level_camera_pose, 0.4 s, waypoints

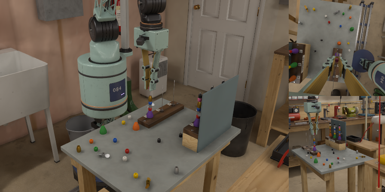R 27 492 1148, 0 100 -1, -73 0 69, 14. Camera 682, 0 43 90, 100 -1 0
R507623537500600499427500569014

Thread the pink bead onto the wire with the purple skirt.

R507623538500600500428500569011
